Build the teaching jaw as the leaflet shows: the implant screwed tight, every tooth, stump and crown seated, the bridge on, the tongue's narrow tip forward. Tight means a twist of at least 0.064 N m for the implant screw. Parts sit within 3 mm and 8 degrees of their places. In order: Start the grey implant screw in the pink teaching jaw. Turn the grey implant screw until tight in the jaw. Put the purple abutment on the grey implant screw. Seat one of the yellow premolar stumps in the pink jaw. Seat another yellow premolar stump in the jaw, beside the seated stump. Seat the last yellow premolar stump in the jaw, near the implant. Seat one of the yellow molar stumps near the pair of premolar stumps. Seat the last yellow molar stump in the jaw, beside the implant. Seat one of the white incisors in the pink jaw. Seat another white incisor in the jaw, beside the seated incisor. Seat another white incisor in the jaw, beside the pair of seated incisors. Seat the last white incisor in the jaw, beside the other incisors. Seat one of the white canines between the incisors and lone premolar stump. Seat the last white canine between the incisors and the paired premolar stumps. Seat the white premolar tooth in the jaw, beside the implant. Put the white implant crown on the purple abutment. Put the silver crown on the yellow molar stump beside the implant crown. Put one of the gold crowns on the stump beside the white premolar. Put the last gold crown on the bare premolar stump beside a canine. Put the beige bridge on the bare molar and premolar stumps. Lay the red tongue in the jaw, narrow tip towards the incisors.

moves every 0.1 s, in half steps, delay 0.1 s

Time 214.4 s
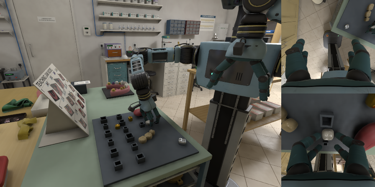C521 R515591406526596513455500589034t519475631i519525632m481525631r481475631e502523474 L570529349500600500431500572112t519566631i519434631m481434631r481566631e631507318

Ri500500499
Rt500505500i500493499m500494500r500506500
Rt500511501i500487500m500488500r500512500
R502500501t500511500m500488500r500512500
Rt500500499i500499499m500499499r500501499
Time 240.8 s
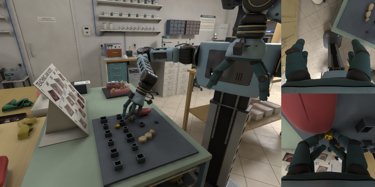C521 R486590411453585475547500412022t518482632i519520632m481512631r481487631e509524498 L570529349500600500431500572112t519566631i519434631m481434631r481566631e632507318

Rt500509498i500488497m500495498r500504498
hold
R502494501
R502486501
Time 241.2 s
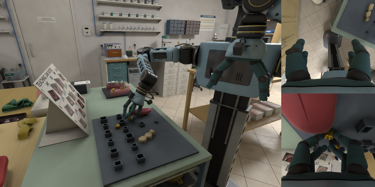C521 R486590411453585475547500412019t518484632i519520632m481508630r481491629e509524498 L570529349500600500431500572112t519566631i519434631m481434631r481566631e632507318

R502474501
R502462501
R502450505
R499440513500502500500
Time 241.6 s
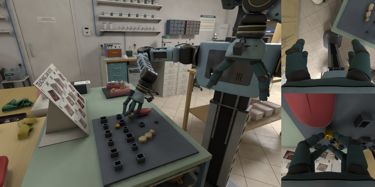C521 R486585411453585475547500412019t518484632i519520632m481507629r481491629e509523499 L570529349500600500431500572112t519566631i519434631m481434631r481566631e632507318

R496434528
R490434547500506500500
R485438567500508500500
R480448590500512500500
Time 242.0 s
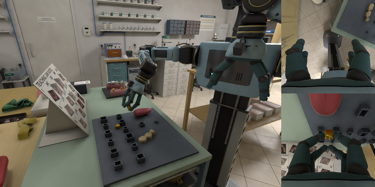C521 R484573418453585476545500411019t518484632i519520632m481507629r481491629e514520507 L570529349500600500431500572112t519566631i519434631m481434631r481566631e632507318

R475462607500514500500
R472476620500518500500
R470488628500520500500
R471494630502522501500e592504569 Le500498500
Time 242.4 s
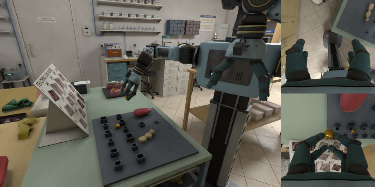C521 R479568437451585480536499407019t518484632i519520632m481507629r481491629e527519521 L570529349500600500431500572112t519566631i519434631m481434631r481566631e632507318

R471498630502522501500
R471500630502522501500
R471500630500522500500
R471498630500522500500
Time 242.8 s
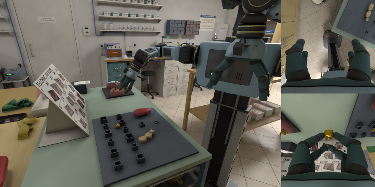C521 R474568459449585486525499403019t518484632i519520632m481507629r481491629e543519531 L570529349500600500431500572112t519566631i519434631m481434631r481566631e632506318

R471498630502522501500e575502526
R471498630502522501500e564506517
R471498630502522501500e557506513 Le496508500
R471498630502522501500e547500510
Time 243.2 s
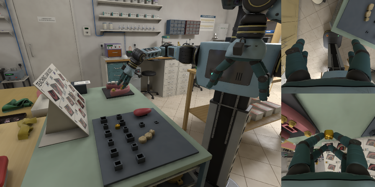C521 R468568481447585493512499401019t518484632i519520632m481507629r481491629e556520535 L570529349500600500431500572112t519566631i519434631m481434631r481566631e632507318

R472498629502522501500e537500507
R472498629502522501500e528500504
R473498631500522500500e520502502
R473498631500522500500e515504502
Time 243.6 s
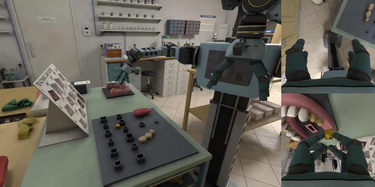C521 R463569503447585500500500400019t518485632i519520632m481507629r481491629e562520536 L570529349500600500431500572112t519566631i519434631m481434631r481566631e631508318

R473500627502518501500e504502500
R473502618502514501500e500504500
R478504605502510501500e494508499
R480504590e494508499
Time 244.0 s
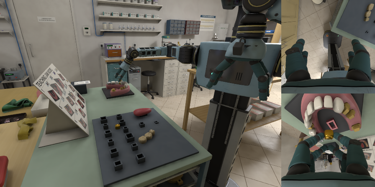C521 R458569524448585504491499400019t518485632i519520632m481507629r481491629e562521536 L570529349500600500431500572112t519566631i519434631m481434631r481566631e631508318

R486506570
R491508550
R495508529
hold
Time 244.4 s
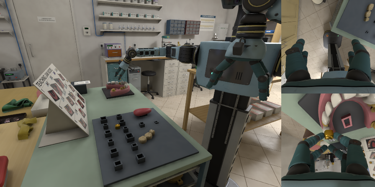C521 R456571534448585505490499401019t518485632i519520632m481507629r481491629e561522536 L570529349500600500431500572112t519566631i519434631m481434631r481566631e631507318

hold
hold
hold
R503506502
R505512503
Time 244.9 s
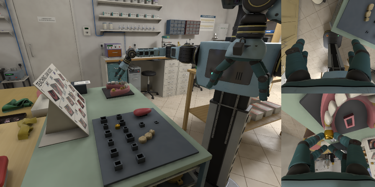C521 R456571535447585505490500401019t518485632i519520632m481507629r481491629e561522536 L570529349500600500431500572112t519566631i519434631m481434631r481566631e631507318

R505522503
R506526501
R504530500
R503528499
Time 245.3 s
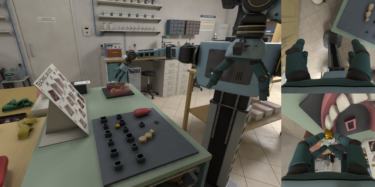C521 R456576535447585505490500401019t518485632i519520632m481507629r481491629e561522536 L570529349500600500431500572112t519566631i519434631m481434631r481566631e631507318

R503524499
R503518499
hold
hold
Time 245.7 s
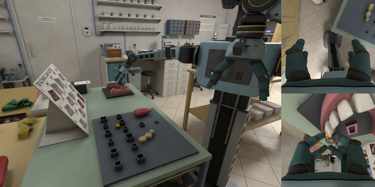C521 R456579535447585505490500401019t518485632i519520632m481507629r481491629e561523536 L570529349500600500431500572112t519566631i519434631m481434631r481566631e631507318

hold
Rt500505499i500491498
Rt500502500i500497499
Rt500499500i500501500m500501500r500499500
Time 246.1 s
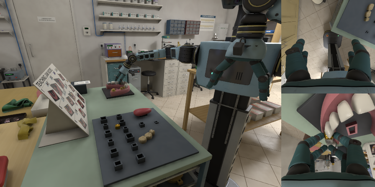C521 R456579535447585505490500401020t518484632i519520632m481507629r481491629e561523536 L570529349500600500431500572112t519566631i519434631m481434631r481566631e631507318

Rt500497500i500503500m500504500r500496500
Rt500495499i500505499m500506500r500494500
Rt500491499i500508499m500513501r500489501
Rt500494499i500503499m500512501r500490501
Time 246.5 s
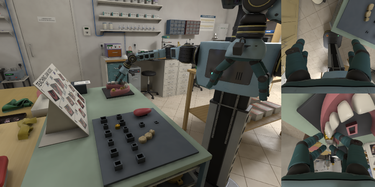C521 R456580535447585505490500401027t518480632i519524632m481511629r481487629e561523536 L570529349500600500431500572112t519566631i519434631m481434631r481566631e631507318

Rt500498499i500499499m500509501r500492501
R502494501m500505501r500495501
R502482501
R502466497
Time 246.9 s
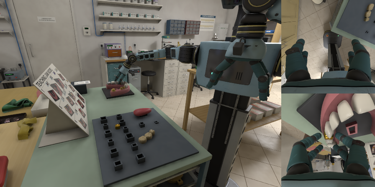C521 R456579535447585505490500401032t518476631i519525631m481522631r481478630e561523536 L570529349500600500431500572112t519566631i519434631m481434631r481566631e631507318

R506452476i500499500m500501500e506496501
R510448449500498500500
R513454411500490500500
R514466380500480500500
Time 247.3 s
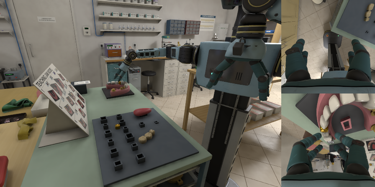C521 R457572530447585505490500400031t518476631i519524631m481523631r481477631e562522536 L570529349500600500431500572112t519566631i519434631m481434631r481566631e631507318

R515480357500466500500e491494500
R519490346500452500500e483502497
R520494340498442499500e472506496
R521498338498436499500e463504493
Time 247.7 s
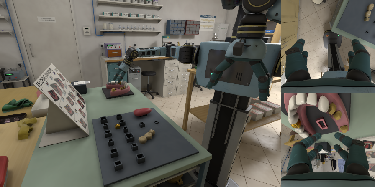C521 R459569507447585495510501401031t518476631i519524631m481523631r481477631e560520536 L570529349500600500431500572112t519566631i519434631m481434631r481566631e631507318

R522498336498432499500e455504491
R522498336497430501500e447502489
R522498336497430501500e436500483
R524500337498430499500e423502473
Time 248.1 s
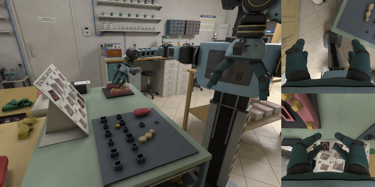C521 R462568479453585476546500411031t518476631i519524631m481523631r481477631e554521534 L570529349500600500431500572112t519566631i519434631m481434631r481566631e631508318

R524498337498430499500e412504465
R524498337498430499500
R524498337499430502500
R524498337497432501500
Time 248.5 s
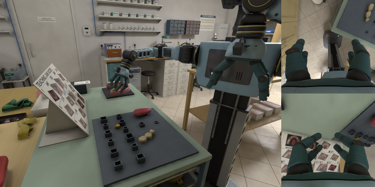C521 R466568451467585460577500437031t518476631i519524631m481523631r481477631e540521529 L570529349500600500431500572112t519566631i519434631m481434631r481566631e631507318

R525498335497432501500
R527498336497432501500
R526500338499434502500
R526506343499438502500
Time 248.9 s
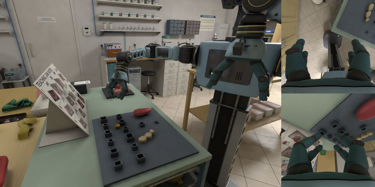C521 R470569421487585449597500476031t518476631i519524631m481523631r481477631e519519513 L570529349500600500431500572112t519566631i519434631m481434631r481566631e631507318

R523514355499452502500
R522524370497466501500
R517536400497480501500
R511544426
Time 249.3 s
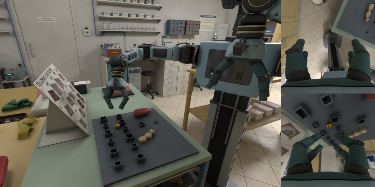C521 R473572400499585447600500498031t518476631i519524631m481523631r481477631e509519500 L570529349500600500431500572112t519566631i519434631m481434631r481566631e631507318

R508544456499496502500
R505538475
R503526490
hold
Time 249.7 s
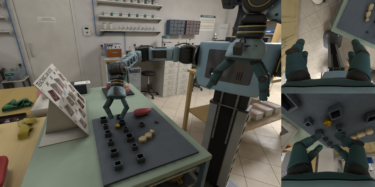C521 R474579392501585447600500501031t518476631i519524631m481523631r481477631e505521491 L570529349500600500431500572112t519566631i519434631m481434631r481566631e631507318

hold
hold
hold
R503512502
R503528502
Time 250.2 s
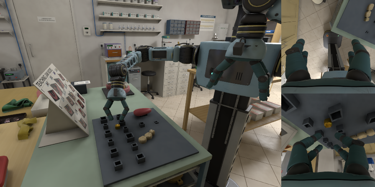C521 R474580392500585447600500501031t518476631i519524631m481523631r481477631e505521491 L570529349500600500431500572112t519566631i519434631m481434631r481566631e631507318

R503542502e495504488
R502546501
R503538499
R503530499
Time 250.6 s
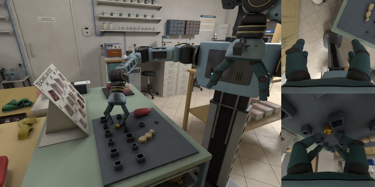C521 R474587392501585447600500501031t518476631i519524631m481523631r481477631e505522489 L570529349500600500431500572112t519566631i519434631m481434631r481566631e631507318

R504518500
hold
hold
R502498501
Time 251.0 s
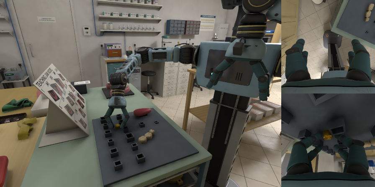C521 R475590392501585447600500501031t518476631i519524631m481523631r481477631e505523489 L570529349500600500431500572112t519566631i519434631m481434631r481566631e631507318

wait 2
Rt500511500i500489500m500489500r500511500
hold
Rt500511500i500489500m500489500r500511500
Rt500500499i500496498m500499499r500501499
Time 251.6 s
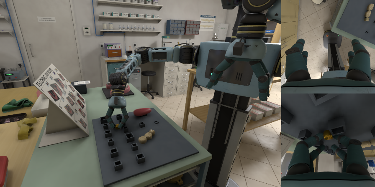C521 R474590392500585447600500501020t518483632i519519632m481513631r481486631e505523489 L570529349500600500431500572112t519566631i519434631m481434631r481566631e631507318

Rt500500498i500495497m500500498r500499498
Rr500498499
Rt500507499i500491498m500496499r500504499
Ri500492499
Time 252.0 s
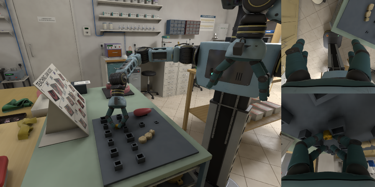C521 R474590392501585447600500501021t518481631i519518631m481513629r481486630e505523489 L570529349500600500431500572112t519566631i519434631m481434631r481566631e631507318

hold
hold
R503494499
R503484499
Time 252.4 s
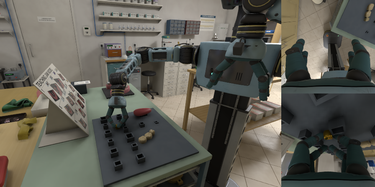C521 R474590392500585447600500501019t518483632i519518632m481510629r481490629e505523489 L570529349500600500431500572112t519566631i519434631m481434631r481566631e631507318

R502470501
R503458504
R502446508500502500500
R502434517
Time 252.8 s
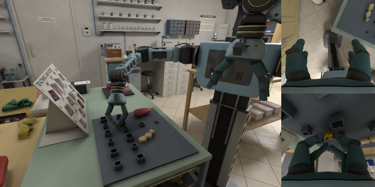C521 R474584393500585447600500501019t518483632i519519632m481510629r481490629e505521490 L570529349500600500431500572112t519566631i519434631m481434631r481566631e631507318

R500430537500506500500
R499430559501510498500
R499440584501516498500
R495450607500524500500
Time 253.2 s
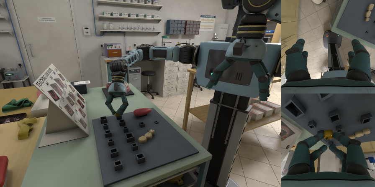C521 R474572401497585447600500495019t518483632i519519632m481510629r481490629e509519499 L570529349500600500431500572112t519566631i519434631m481434631r481566631e631507318

R495468625500530500500
R495480637500534500500i500490496
R495492641501536498500
R496498642501538498500
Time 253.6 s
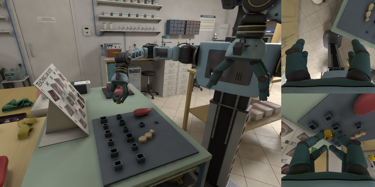C521 R472568423487584448597500477019t518483632i519519632m481510629r481490629e521519516 L570529349500600500431500572112t519566631i519434631m481434631r481566631e631507318

R494500643501538498500e595512576
R494500643501538498500e596514567
R494500643501538498500e596514558
R495500644503538499500e596508549
